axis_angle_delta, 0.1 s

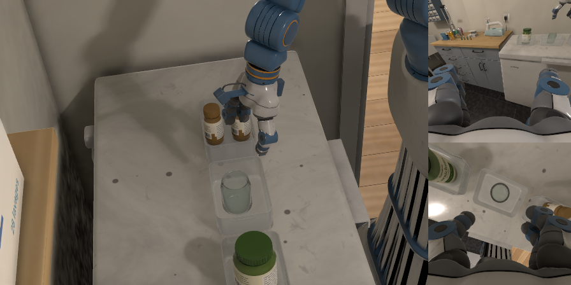R 191 -545 201, 8 -24 -97, -94 -33 0, 74, tips 0 -49 116, 15 48 118, -15 47 117. L 395 89 190, 36 -92 -15, -93 -36 -6, 115, tips 0 72 116, 15 -71 117, -15 -71 117. Camera 1153 -647 1101, -72 2 -69, 12 99 -8

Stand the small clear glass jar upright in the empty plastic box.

done
